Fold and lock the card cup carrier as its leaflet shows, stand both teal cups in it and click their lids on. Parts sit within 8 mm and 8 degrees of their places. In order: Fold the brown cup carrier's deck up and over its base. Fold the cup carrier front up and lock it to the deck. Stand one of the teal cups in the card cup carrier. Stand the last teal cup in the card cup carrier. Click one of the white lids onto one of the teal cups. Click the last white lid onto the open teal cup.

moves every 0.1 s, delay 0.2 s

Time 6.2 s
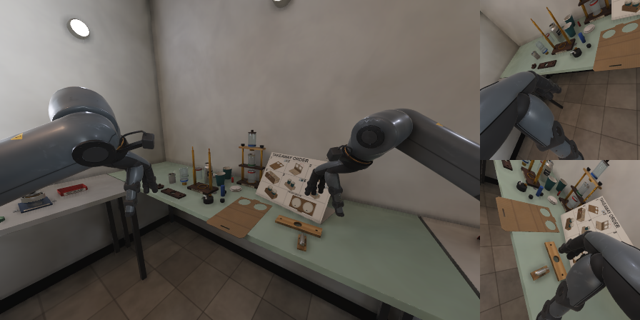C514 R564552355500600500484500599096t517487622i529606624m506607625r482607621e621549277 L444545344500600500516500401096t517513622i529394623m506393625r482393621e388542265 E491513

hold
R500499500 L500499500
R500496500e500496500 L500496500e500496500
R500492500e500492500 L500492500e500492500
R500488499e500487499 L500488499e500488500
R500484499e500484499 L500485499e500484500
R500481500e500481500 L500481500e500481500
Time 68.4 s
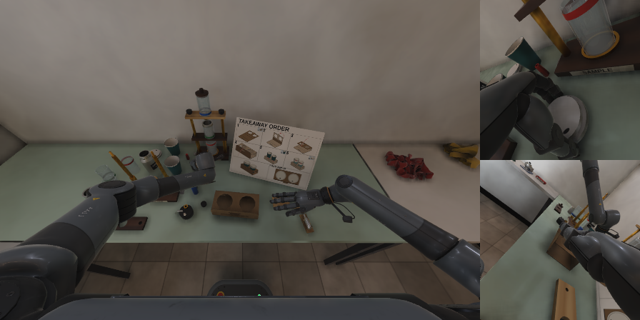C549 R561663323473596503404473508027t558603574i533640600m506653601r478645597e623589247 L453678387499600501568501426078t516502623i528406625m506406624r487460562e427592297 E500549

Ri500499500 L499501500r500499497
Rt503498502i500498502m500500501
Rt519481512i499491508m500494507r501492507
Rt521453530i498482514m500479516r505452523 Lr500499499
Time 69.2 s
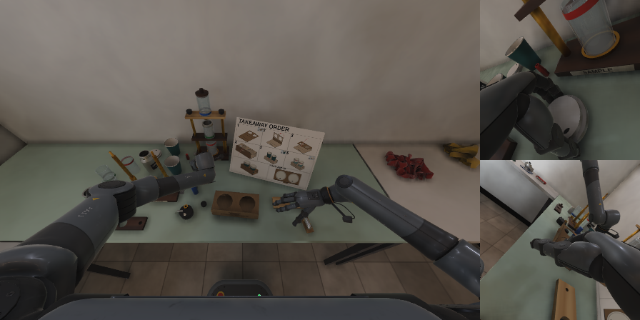C549 R561663323473596503404473508058t574547611i530616619m506627620r485573615e623589247 L453678387499600501568501426078t517502623i528406625m506406624r487458557e426592297 E500549

Rt477481497
Rt491493497r500500496
Rt497497499
R499495502499502499500 L500494500
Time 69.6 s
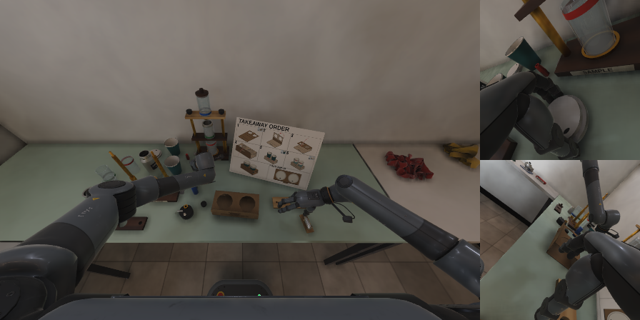C549 R561663323473596503404473508096t519489623i529607623m506608624r487540568e623589247 L453678387499600501568501426078t517502623i528406625m506406624r487458557e426592297 E500549

R498484506498507498500 L500481500
R496472509498512497500 L500464499
R494463510498515497500 L500451497
R492458512497517496500 L502447488500502500500e470477498
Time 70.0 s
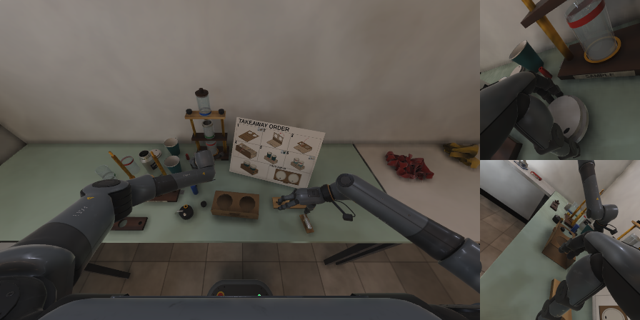C549 R561659325475597503404475515096t517487622i529607623m506607624r487540567e624587246 L453673386499600501568502426078t517501623i528406625m506406624r487458557e424590297 E500549

R492456514497518496500 L506449476500505500500e465476492
R493456514497519496500 L508456465499508500500e464479486
R493456514497519496500 L509462458499509500500e467482483
R493457514497519496500 L509465455499510499500e469482481
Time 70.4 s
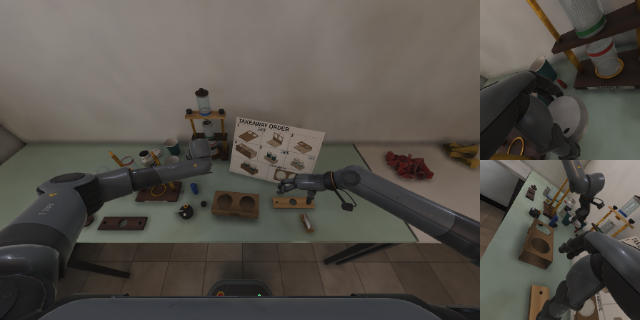C549 R558641331482598505410481540096t517487622i529607623m506607624r487540567e629575246 L455651379499600502564502423078t517501623i528406625m506406624r487458557e411581295 E500549

R493456514497519496500 L509465454499510499500e472481481
R493457515497518496500 L510466454498510500500
R493456515496518495500 L510466454498510500500
R494457515496519495500 L510466455498511500500
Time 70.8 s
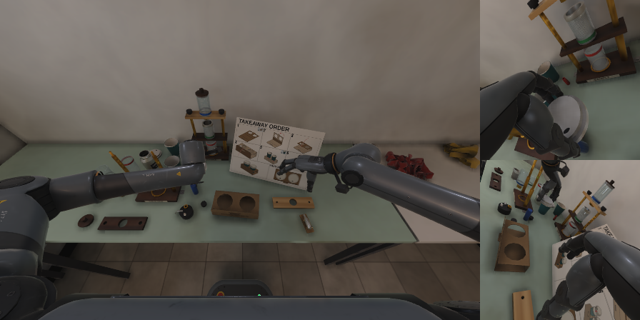C549 R556622337490599505423489563096t517487622i529607623m506607624r487540567e631564249 L458636360500600502552502415078t517501623i528406625m506406624r487458557e398574287 E500549

R493457515497519496500 L510467455498511500500
R494461514498517496500 L509477459499509500500e487484486
R495468511498514497500 L507495469499505499500e492492490
R497479508499509498500 L504506482
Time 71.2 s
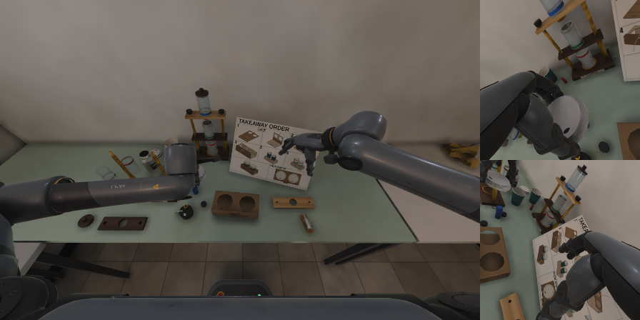C549 R553603344497600501443497582096t517487622i529607623m506607624r487540567e630561256 L462621341500600501538501408078t517501623i528406625m506406624r487458557e389566279 E500549

R498491504 L502505492499501500500
L501502498
hold
R501500499500500500500
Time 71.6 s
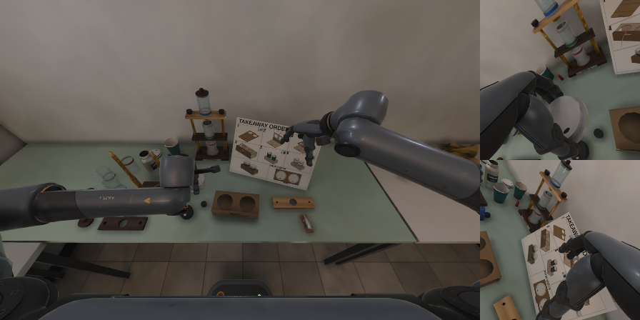C549 R552596346500600500452500588096t517487622i529607623m506607624r487540567e629561262 L464622334500600500535500406078t517501623i528406625m506406624r487458557e387565276 E500549

hold
hold
B500500503
B500500508
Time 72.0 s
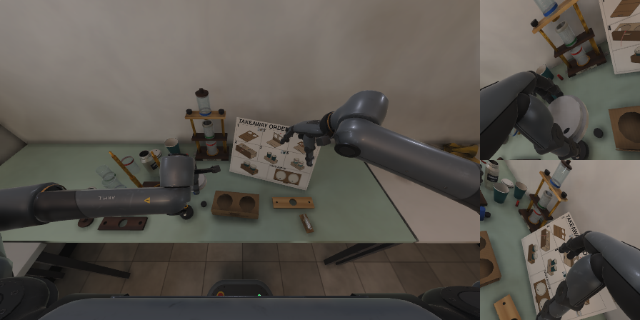C549 R552596346500600500452500588096t517487622i529607623m506607624r487540567e629561263 L464622334500600500535500406078t517501623i528406625m506406624r487458557e387565277 E500549

B500500514
B500500520
R498499500 B500500526
B500500531
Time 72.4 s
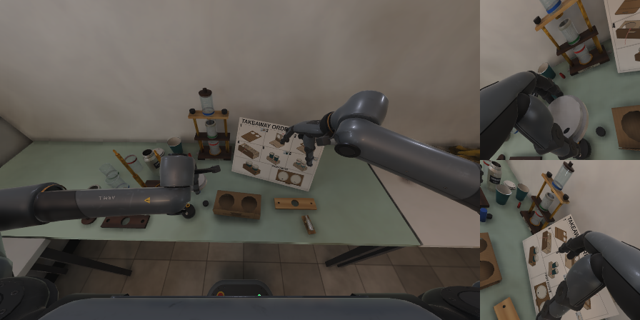C549 R552596346500600500452500588096t517487622i529607623m506607624r487540567e629561261 L464622334500600500535500406078t517501623i528406625m506406624r487458557e387565277 E500549

R499500501 L499500500 B500500536
B500500541
B500500546
L499500499 B500500550
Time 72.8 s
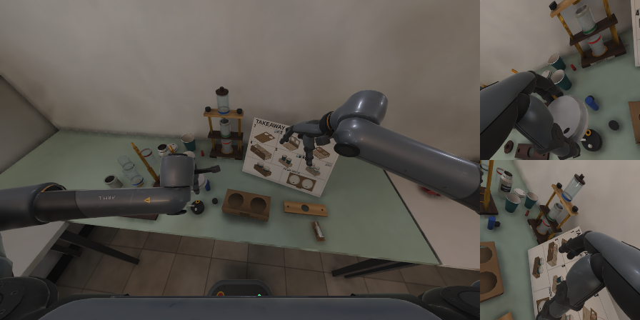C549 R552596346500600500452500588096t517487622i529607623m506607624r487540567e629561261 L464622334500600500535500406078t517501623i528406625m506406624r487458557e388565278 E500549

B500500555
B500500559
R499500500 B500500563
B500500567
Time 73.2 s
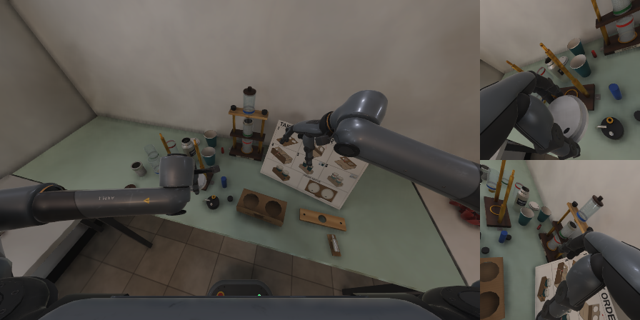C549 R552596346500600500452500588096t517487622i529607623m506607624r487540567e629561260 L463622334500600500535500406078t517501623i528406625m506406624r487458557e388564279 E500549

B500500571
Lt500490501i500505500r500499499 B500500574
R499499499 B500500577
B500500579
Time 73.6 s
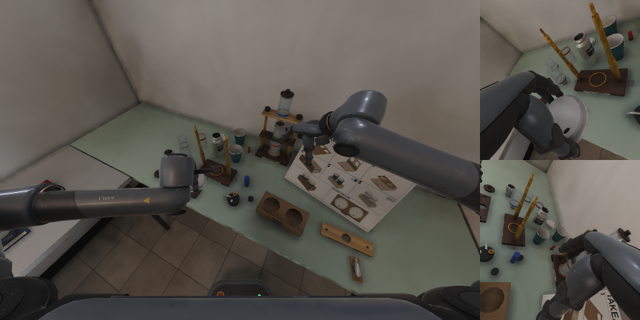C549 R552596346500600500452500588096t517487622i529607623m506607624r487540567e629561259 L463622334500600500535500406078t517501623i528406625m506406624r487458557e389564279 E500549

B500500581
B500500584
L499500499 B500500585
B500500586
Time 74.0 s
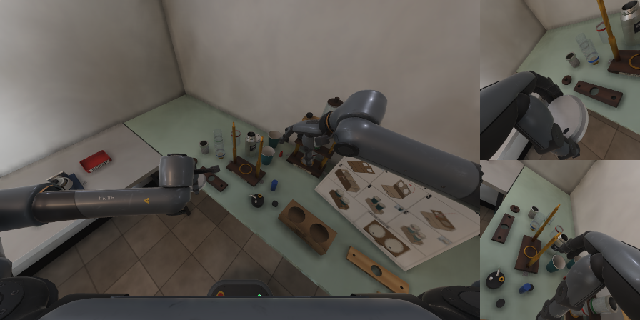C549 R551596346500600500452500588096t517487622i529607623m506607624r487540567e630561259 L463622334500600500535500406078t516501623i528406624m506406624r486457556e389564280 E500549

B500500587
B500500589
R500500500 B500500589
B500500587
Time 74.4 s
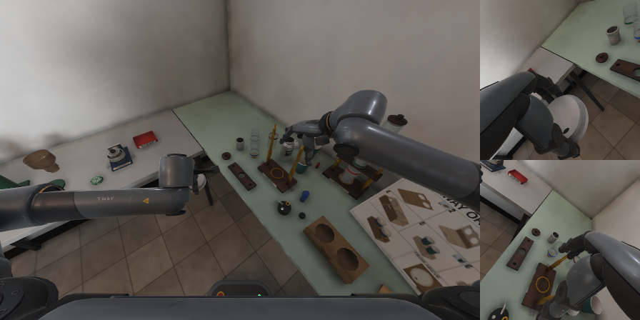C549 R551596346500600500452500588096t517487622i529607623m506607624r487540567e630561259 L463622334500600500535500406078t516501623i528406624m506406624r486457556e389564280 E500549

B500500586
B500500586
B500500584
B500500583
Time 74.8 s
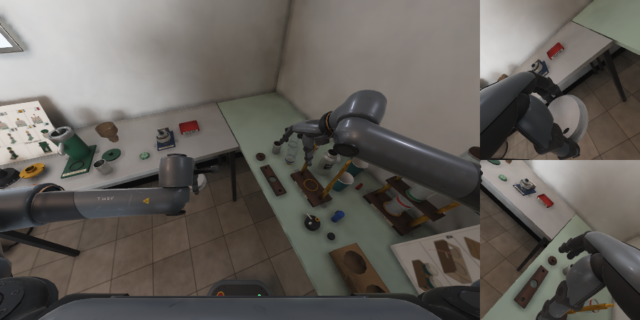C549 R551596346500600500452500588096t517487622i529607623m506607624r487540567e630561259 L463622334500600500535500406078t516501623i528406624m506406624r486457556e389564279 E500549

B500500580
B500500578
B500500575
B500500572
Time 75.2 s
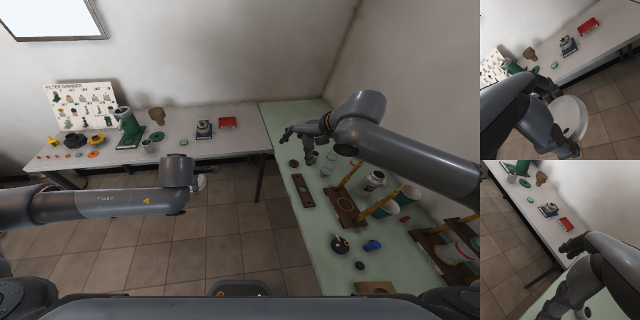C549 R551596346500600500452500588096t517487622i529607623m506607624r487540567e630561259 L463622334500600500535500406078t516501623i528406624m506406624r486457556e389564279 E500549

B500500568
L501499500 B500500564
B500500560
R501500499 B500500556
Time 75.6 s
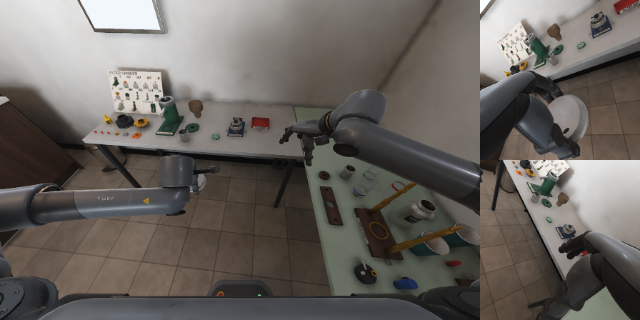C549 R551596346500600500452500588096t517487622i529607623m506607624r487540567e629561260 L463622334500600500535500406078t516501623i528406624m506406624r486457556e388564279 E500549

L500500500 B500500551
B500500547
B500500542
L501500500 B500500537
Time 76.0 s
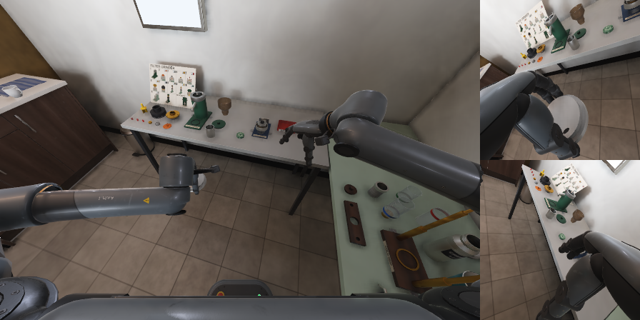C549 R552596346500600500452500588096t517487622i529607623m506607624r487540567e629561261 L463622334500600500535500406078t516501623i528406624m506406624r486457556e388564278 E500549

B500500531
Lt502490501 B500500526
B500500521
R501500500 B500500515
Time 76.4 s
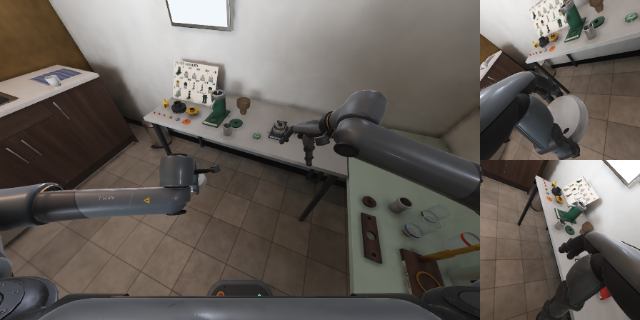C549 R552596346500600500452500588096t517487622i529607623m506607624r487540567e629561262 L464622334500600500535500406078t516501623i528406624m506406624r486457556e388564277 E500549

R502500499 L501500500 B500500509
hold
B502500498
R500500500 B505500491
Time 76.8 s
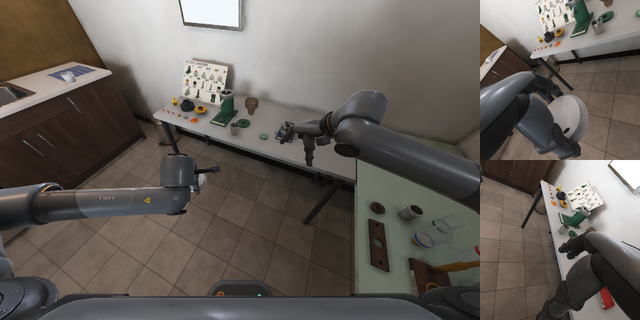C549 R552596346500600500452500588096t517487622i529607623m506607624r487540567e629561262 L464622334500600500535500406078t517501623i528406624m506406624r486457556e387565277 E500549

B510500482
B514500473
R502501502 B518499467
L502500502 B521499460
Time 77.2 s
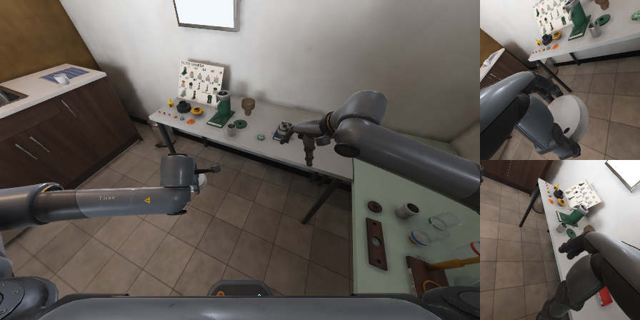C549 R552595346500600500452500588096t517487622i529607623m506607624r487540567e628561264 L464622334500600500535500406078t517501623i528406624m506406624r486457556e387565275 E500549

B525499455
L501500500t500490501 B529499450
B532498444
B535498437
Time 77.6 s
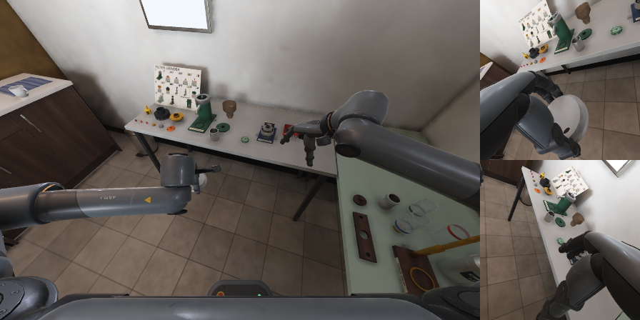C549 R552596346500600500452500588096t517487622i529607623m506607624r487540567e628561263 L464622334500600500535500406078t517501623i528406624m506406624r486457556e386565273 E500549

B537498434
R502500500 B540497430
L502500500 B543497425
B544497422
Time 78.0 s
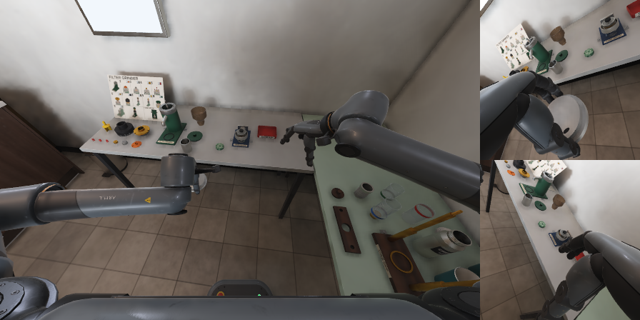C549 R552596346500600500452500588096t517487622i529607623m506607624r487540567e628561263 L464622334500600500535500406078t517501624i528406624m506406624r486457556e386565271 E500549

L501500501 B546497421
B546496418
B547496416
R502500499 B548496416
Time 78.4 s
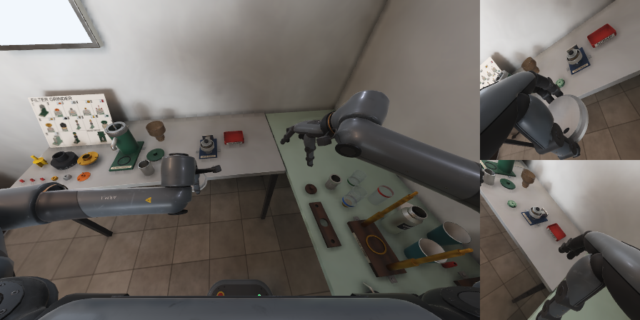C549 R552596346500600500452500588096t517487622i529607623m506607624r487540567e628561263 L464622334500600500535500406078t517501624i528406624m506406624r486457556e386565271 E500549

B548496418
B548496417
B547496417
B546496420
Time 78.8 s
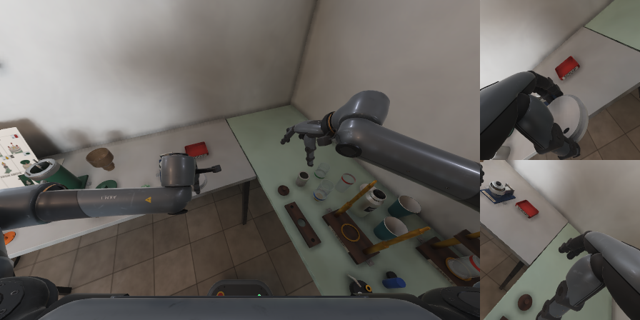C549 R553596346500600500452500588096t517487622i529607623m506607624r487540567e628561263 L464622334500600500535500406078t517501624i528406624m506406624r486457556e386565270 E500549

B544496423
B542496427
B540496430
B538497435
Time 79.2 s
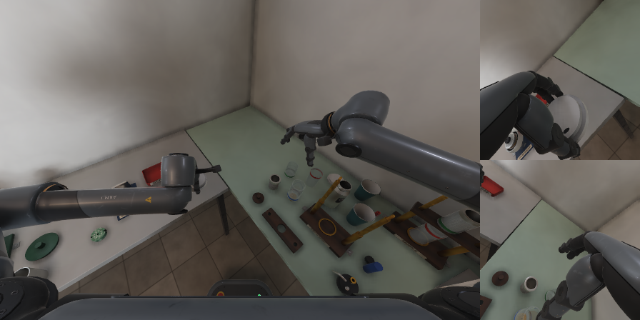C549 R553596346500600500452500588096t517487622i529607623m506607624r487540567e628561263 L464622334500600500535500406078t517501624i528406624m506406624r486457556e386565271 E500549

B536497440
R499499499 B533497445
B529498449
L500499498 B526498456
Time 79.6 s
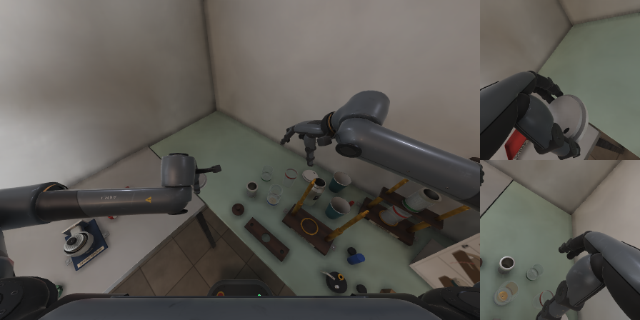C549 R553596346500600500452500588096t517487622i529607623m506607624r487540567e628561263 L464622334500600500535500406078t517501624i528406624m506406624r486457556e386565272 E500549

B523498463
B519498469
R499500500 L499500499 B514499477
B510499483
